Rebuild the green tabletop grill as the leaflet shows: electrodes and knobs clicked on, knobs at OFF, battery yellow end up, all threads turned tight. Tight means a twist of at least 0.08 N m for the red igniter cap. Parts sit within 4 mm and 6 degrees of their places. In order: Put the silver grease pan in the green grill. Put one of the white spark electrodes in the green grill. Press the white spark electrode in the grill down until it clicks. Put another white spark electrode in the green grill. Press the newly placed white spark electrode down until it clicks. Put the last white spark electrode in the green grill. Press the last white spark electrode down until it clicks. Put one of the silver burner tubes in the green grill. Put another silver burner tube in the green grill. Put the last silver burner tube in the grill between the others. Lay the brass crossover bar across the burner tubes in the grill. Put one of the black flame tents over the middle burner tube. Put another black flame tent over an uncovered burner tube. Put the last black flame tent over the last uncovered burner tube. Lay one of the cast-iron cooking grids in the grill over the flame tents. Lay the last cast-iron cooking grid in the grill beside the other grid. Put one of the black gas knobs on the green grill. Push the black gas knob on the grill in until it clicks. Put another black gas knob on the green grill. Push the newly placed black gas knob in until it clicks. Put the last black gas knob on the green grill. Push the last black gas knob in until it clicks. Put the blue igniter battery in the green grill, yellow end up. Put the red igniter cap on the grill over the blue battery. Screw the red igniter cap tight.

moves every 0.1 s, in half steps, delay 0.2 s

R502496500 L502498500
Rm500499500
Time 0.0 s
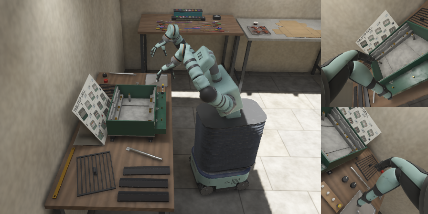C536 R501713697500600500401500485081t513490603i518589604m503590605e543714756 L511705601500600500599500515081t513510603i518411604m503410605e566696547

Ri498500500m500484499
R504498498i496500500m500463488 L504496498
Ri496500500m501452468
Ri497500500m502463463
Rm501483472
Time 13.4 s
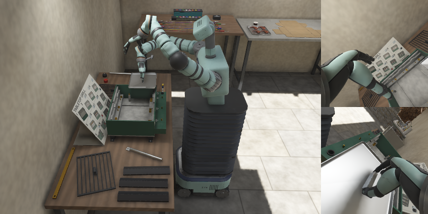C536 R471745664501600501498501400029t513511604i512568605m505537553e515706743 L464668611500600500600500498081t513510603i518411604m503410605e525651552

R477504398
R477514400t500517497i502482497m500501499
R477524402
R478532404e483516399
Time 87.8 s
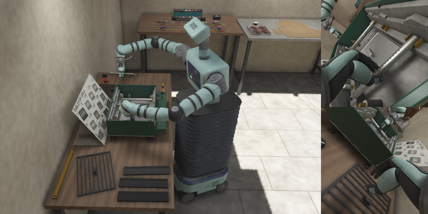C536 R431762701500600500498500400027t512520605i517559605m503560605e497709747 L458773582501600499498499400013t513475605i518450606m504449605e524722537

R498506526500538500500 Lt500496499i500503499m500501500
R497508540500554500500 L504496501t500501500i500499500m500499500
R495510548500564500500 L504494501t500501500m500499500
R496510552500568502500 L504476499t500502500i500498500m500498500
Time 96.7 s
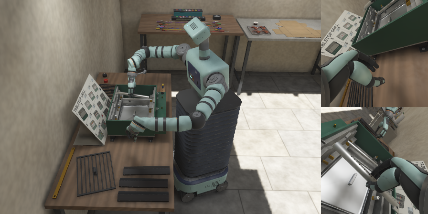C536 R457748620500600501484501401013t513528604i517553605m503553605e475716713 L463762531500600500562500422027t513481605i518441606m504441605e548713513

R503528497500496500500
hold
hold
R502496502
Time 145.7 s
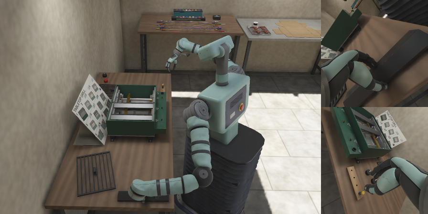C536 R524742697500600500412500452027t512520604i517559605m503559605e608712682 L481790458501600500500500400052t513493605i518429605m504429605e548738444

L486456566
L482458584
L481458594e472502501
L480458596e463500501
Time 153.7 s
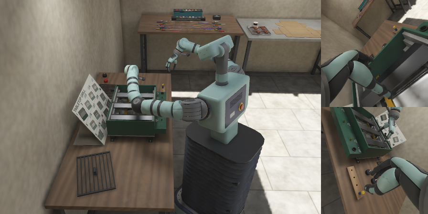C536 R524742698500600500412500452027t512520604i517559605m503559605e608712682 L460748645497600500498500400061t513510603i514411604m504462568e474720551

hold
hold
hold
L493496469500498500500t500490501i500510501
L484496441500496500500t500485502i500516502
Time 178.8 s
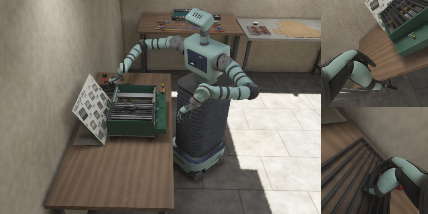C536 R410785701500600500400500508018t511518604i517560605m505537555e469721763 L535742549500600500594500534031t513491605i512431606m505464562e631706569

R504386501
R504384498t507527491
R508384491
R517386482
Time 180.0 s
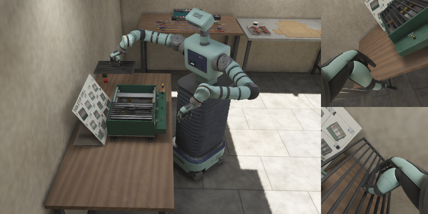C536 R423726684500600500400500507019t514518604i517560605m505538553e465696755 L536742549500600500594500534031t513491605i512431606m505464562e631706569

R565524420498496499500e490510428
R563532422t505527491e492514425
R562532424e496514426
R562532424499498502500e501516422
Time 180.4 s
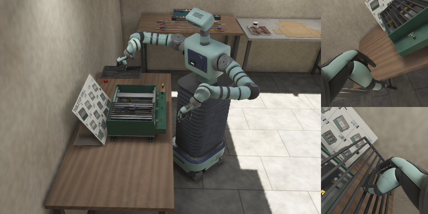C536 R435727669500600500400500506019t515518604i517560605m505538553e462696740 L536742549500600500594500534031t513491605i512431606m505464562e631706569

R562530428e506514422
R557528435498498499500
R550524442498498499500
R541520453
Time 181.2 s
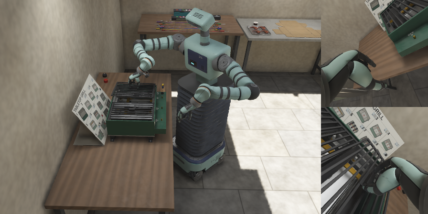C536 R458744639500600500400500503019t518518605i517560605m505538553e465702711 L536742548500600500594500534031t513491605i512431606m505464562e631706569

R502492504
hold
hold
hold
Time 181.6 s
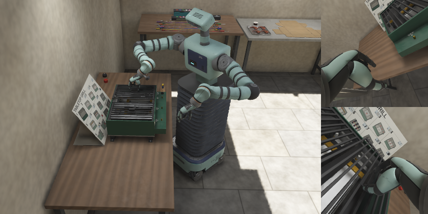C536 R459748638500600501400500502019t516518605i517560605m505538553e465704711 L536742549500600500594500534031t513491605i512431606m505464562e631706569

hold
R501490506497500501500
hold
R502488504
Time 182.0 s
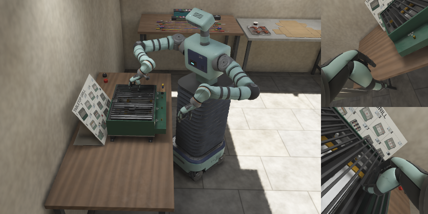C536 R459747638500600501400500502019t516518605i517560605m505538553e465704711 L536742549500600500594500534031t513491605i512431606m505464562e631706569

R503488502500500500500
hold
R502492504
R503498507
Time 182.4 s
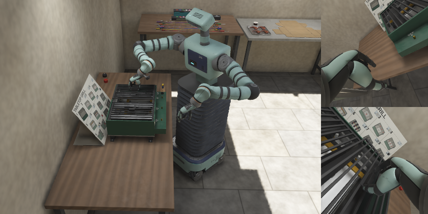C536 R459747638500600500400500502019t516518605i517560605m505538553e465704711 L536742549500600500594500534031t513491605i512431606m505464562e631706569

R503502509
R503504509499500502500
R504504505
R503504502
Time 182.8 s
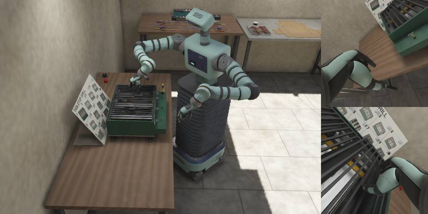C536 R459749639500600500400500502019t516518605i517560605m505538553e465704711 L536742549500600500594500534031t513491605i512431606m505464562e631706569

R502502501
R502502504
R502502504
hold
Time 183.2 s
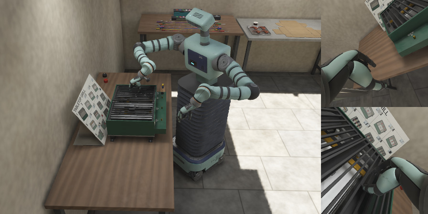C536 R459752639499600500400499502019t516518605i517560605m505538553e465706712 L536742549500600500594500534031t513491605i512431606m505464562e631706569

R502498504
hold
hold
R501496503500498500500t501521494i499479493
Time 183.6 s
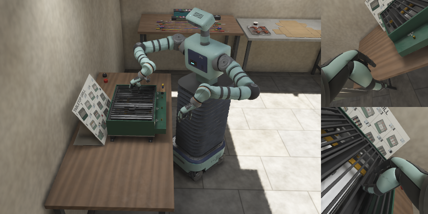C536 R459753639499600500400499502019t516518605i517560605m505538553e465707712 L536742549500600500594500534031t513491605i512431606m505464562e631706569

Rt500507499i499493499
Rt500499500i501500500
Ri501501500
Rt500498500i501502500
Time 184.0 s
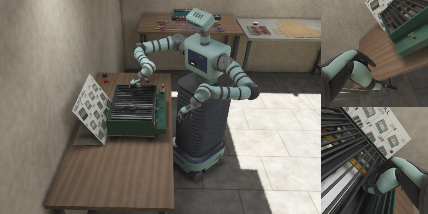C536 R459753639499600500400499501019t516517605i515560605m505538553e465708712 L536742549500600500594500534031t513491605i512431606m505464562e631706569

R501492503t500498500i501502500
R501476503t500493500i501506500m500500501
R502460504t499493500i499507500m500499505
R502452504t498495500i497505500m500500505e501478496
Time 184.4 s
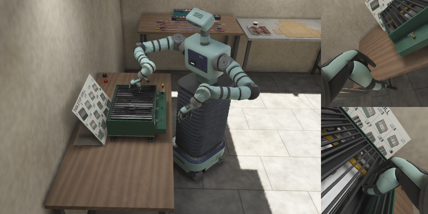C536 R459753639499600500400499501023t516515605i516563606m505538553e465707712 L536742549500600500594500534031t513491605i512431606m505464562e631706569

R501456503t498499500m500500505e501482496
R501472503t498500500i497500500m500500505e501490496
hold
Rm500499503
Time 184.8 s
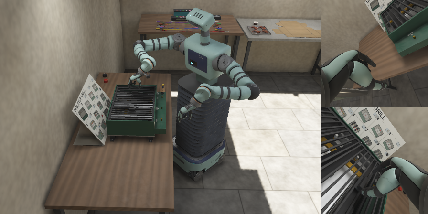C536 R459744639499600500400499501032t514509605i514569606m505537558e465702712 L536742549500600500594500534031t513491605i512431606m505464562e631706569

hold
Rm500500501
hold
Ri500501500m500500501
Rt499496500i501506500m500501509
Rt499489500i503513500m499512529
Rt500483499i504515499m498531539
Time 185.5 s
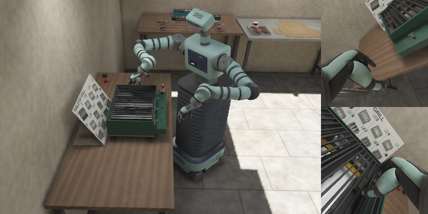C536 R459743639499600500400499501031t513509605i513569606m505537563e464702712 L536742549500600500594500534031t513491605i512431606m505464562e631706569

Rt500484498i504514498m499549532
Rm500538515
Rm500524502
Rm500512500
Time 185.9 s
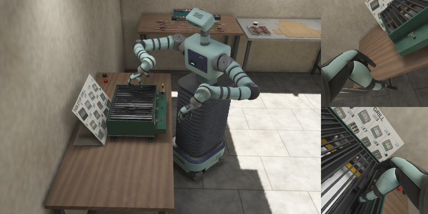C536 R459743639499600500400499501067t513494604i516585605m503563602e464702712 L536742549500600500594500534031t513491605i512431606m505464562e631706569

hold
hold
Rm500501500
Rt500502501i500499501m500499500
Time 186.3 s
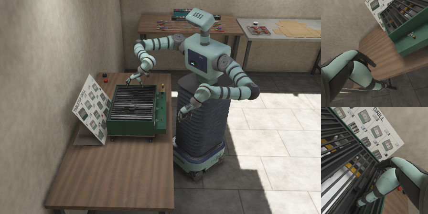C536 R459743639499600500400499501081t513490603i518589604m504589605e464702712 L536742549500600500594500534031t513491605i512431606m505464562e631706569

R503498517500490500500t500511502i500490502m500494500
R509500537500472500500t500517501i500484501m500488500
R515500560500454500500t500514501m500489500
R519502580500440500500t500510500i500491500m500489500
R521504588500432500500t500503500i500497500m500494500
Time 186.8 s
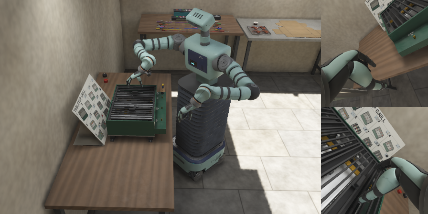C536 R460744642499600500400499492071t513498605i517580606m504584606e463703717 L536742548499600500594500534031t513491605i512431606m505464562e631706569

R523504589501430498500t500503500i500497500m500495500
R523504589501430498500t500500499i500501500m500500499
R523508589501430498500t500508500i500496500m500498500
R524520588501430498500t500501500i500499500m500497500e551486637
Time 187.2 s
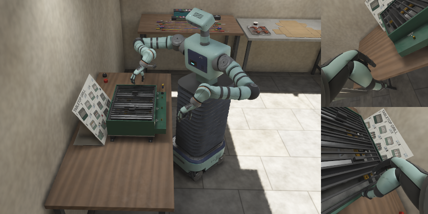C536 R465745660499600500416499446053t513507605i517571606m504574605e463710745 L536742549499600500594501534031t513491605i512431606m505464562e631706569

R522536586501430498500t500507500i500495500
R519552580500434500500t500497500i500501500
R517568571500440500500
R516580566501446498500t500496500
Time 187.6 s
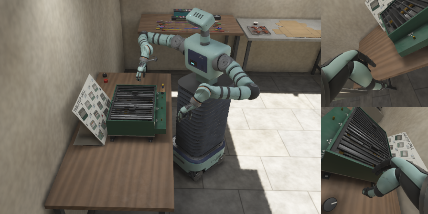C536 R470750679500600500455500411046t513511605i517569606m504571605e473706774 L536742549499600500594500534031t513491605i512431606m505464562e631706569

R516582563501450498500
R514582562500452500500
R514578559500454500500
R514564548500460500500
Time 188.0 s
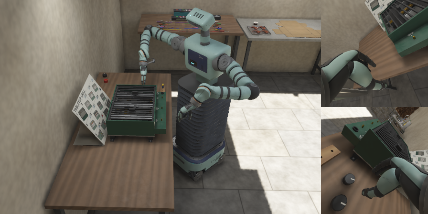C536 R473767694500600500496500400049t513509605i517570606m504570605e482700786 L536742549500600500594500534031t513491605i512431606m505464562e630707569

R510544535499470502500
R507524522501482503500
R503508509
hold
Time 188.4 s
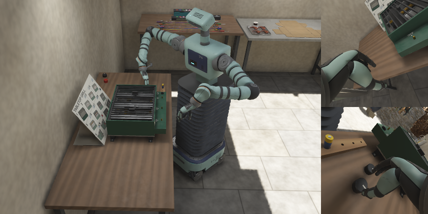C536 R475781703500600499522499403049t513509605i517570606m504570605e485704789 L536742549500600500594500534031t513491605i512431606m505464562e630707569

hold
hold
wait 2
R503498499
hold
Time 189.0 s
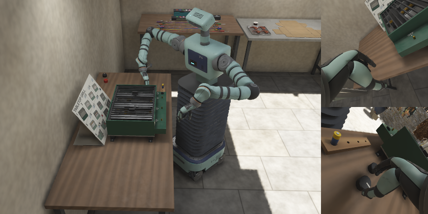C536 R476783705499600500527500404049t513509605i517570606m504570605e485705789 L536742549500600500594500534031t513491605i512431606m505464562e630707569

R500498500
hold
hold
R503510502
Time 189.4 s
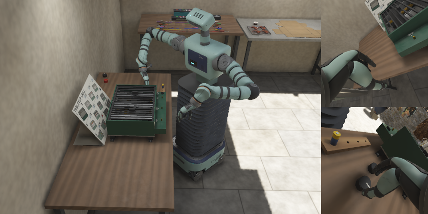C536 R476783705499600500527500404049t513509605i517570606m504570605e485706789 L536742549500600500594500534031t513491605i512431606m505464562e630707569

R504524505499500497500
R504526505
R505524503500498500500
R505514503
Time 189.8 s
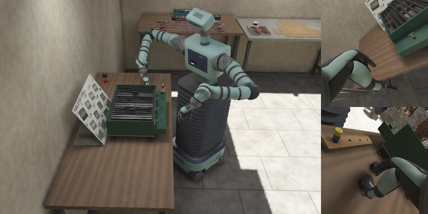C536 R476787705501600500527500404049t513509605i517570606m504570605e485708789 L536742549500600500594500534031t513491605i512431606m505464562e630707569

hold
R502496501
hold
Rt500503500i500498500m500497500
Rt500505500i500496500m500495500
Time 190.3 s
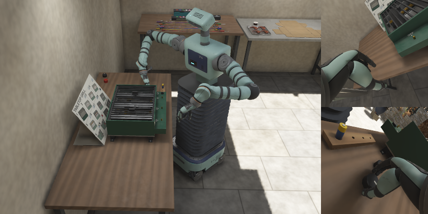C536 R477790705500600500528500404049t513509605i517570606m504570605e485712789 L536742549500600500594500534031t513491605i512431606m505464562e630707569

Ri500496500m500495500
Rt500504500i500495500m500495500
Rt500504500i500495500m500495500
Rt500504500i500494500m500495500
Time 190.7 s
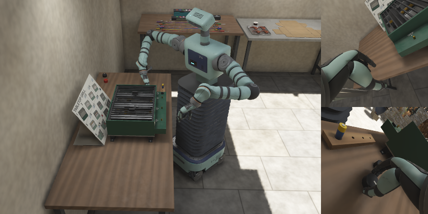C536 R476789705500600500528500404041t513513605i517566606m504566605e485711789 L536742549500600500594500534031t513491605i512431606m505464562e630707569

Rt500504500i500494500m500495500
Rt500499500i500494500m500499500
Rt500503499i500498499m500499499
Rt501510498i500495499m500497499
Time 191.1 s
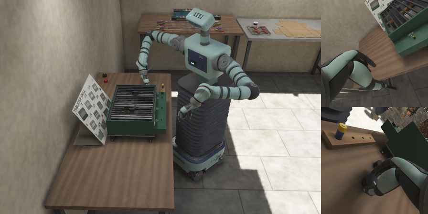C536 R476789705500600500528500404034t513515605i517561606m504561606e485711789 L536742549500600500594500534031t513491605i512431606m505464562e630707569

Rt501518496i500492497m500495498
Rt501518496i500490497
R502494501t501514498i500491498m500494499
R502478501t501511498i500493499m500495499
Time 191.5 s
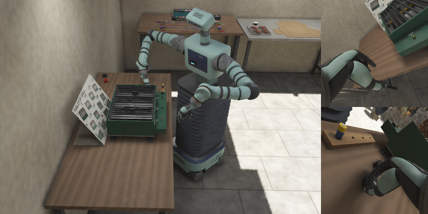C536 R476789705500600500528500404031t513516604i518560605m504561605e485711789 L536742549500600500594500534031t513491605i512431606m505464562e630707569

R503458499
R506444492
R510434481
R520430463500502500500
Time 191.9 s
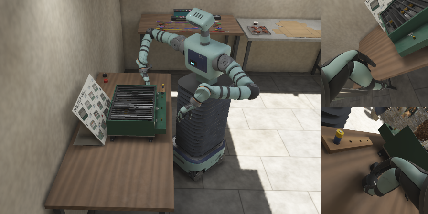C536 R477784705500600500528500404032t513516604i518560605m503561605e485707789 L536742549500600500594500534031t513491605i512431606m505464562e630707569

R528426447t500513498
R532424437498502499500
R533426436498502499500
R535428437t501512498
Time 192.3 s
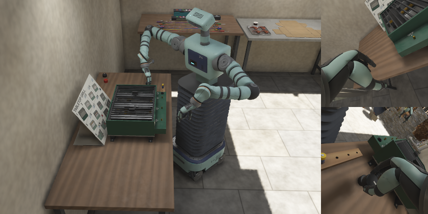C536 R481768695500600500527500404031t513516604i518560605m503561605e483701786 L536742549500600500594500534031t513491605i512431606m505464562e630707569

R536428435500504500500t501513497i499492498m500494498
R536432431t501515497i499490498
R537440426498502499500t500512498i499493499m500495499
R540452421498502499500
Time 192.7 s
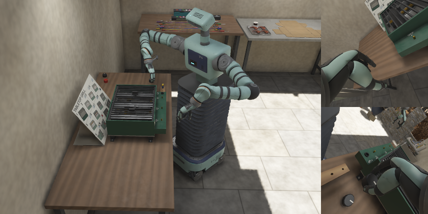C536 R487755683500600500525501403031t513516605i518560605m503561605e475705777 L536742549500600500594500534031t513491605i512431606m505464562e630707569

R543466416498504499500
R544482412498504499500i500492498
R545496414498504499500t501514497i500491497m501494498
R542508422t501516497i500490498m501493498
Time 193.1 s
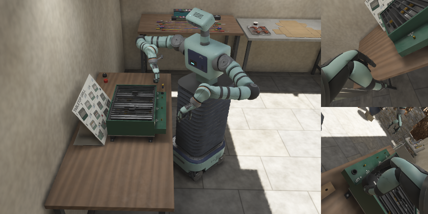C536 R497744663500600500523500403032t513516605i518560606m503561606e465711756 L536742549500600500594500534031t513491605i512431606m505464562e630707569

R536520431498502499500t501517496i499490497
R526538450
R517552471497502501500e514554468
R507550490
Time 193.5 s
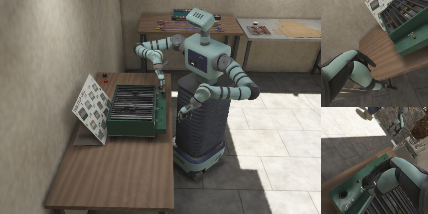C536 R505748646500600501522501402031t513516604i518559605m504561605e463716732 L536742549500600500594500534031t513491605i512431606m505464562e631706569

R502540501
R499522504t501514497i500492498m500494498
R501506503t501511498i500493499m500495499
hold
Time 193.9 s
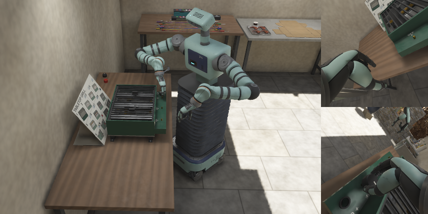C536 R507758643500600500521500402031t513516604i517559605m504561605e465725729 L536742549500600500594500534031t513491605i512431606m505464562e631706569

hold
R502502504498496499500t500510498i500494498m500496498
R504508505498492499500t500508499i500495499m500496499
R502512504t500507499i500496499m500497499
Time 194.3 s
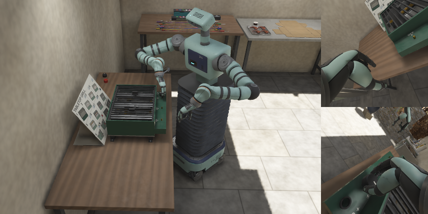C536 R507758643500600500521500402031t513516604i518560605m504561606e465726729 L536742549500600500594500534031t513491605i512431606m505464562e631706569

R502516501t500506499
R502518501t500505499i499497499
R501516503
Ri499498500m500498499
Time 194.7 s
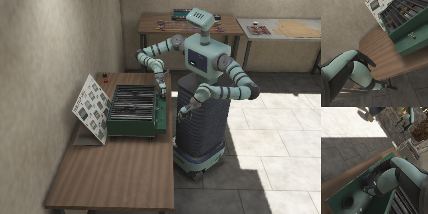C536 R507762643501600499524499403032t513516605i518560605m503561605e466729730 L536742549500600500594500534031t513491605i512431606m505464562e631706569

R501500503t499505499i500498500
hold
hold
R501496503500498500500t500502500i500499500m500499500
